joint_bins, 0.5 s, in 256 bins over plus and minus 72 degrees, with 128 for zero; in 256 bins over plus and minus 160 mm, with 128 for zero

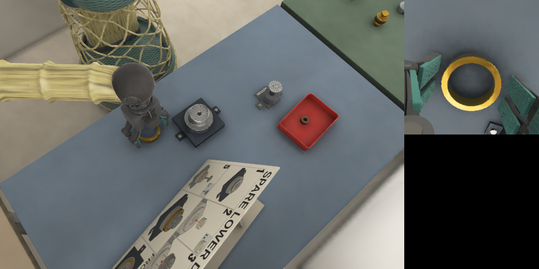R joints 100 45 85 102 97 91 -133, 751 -185 23, 0 0 -100, -17 99 0, 85. Torso joints 436. Camera 1093 -262 776, -30 24 -92, 55 84 4

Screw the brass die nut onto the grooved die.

128 128 128 128 128 128 128 121 128
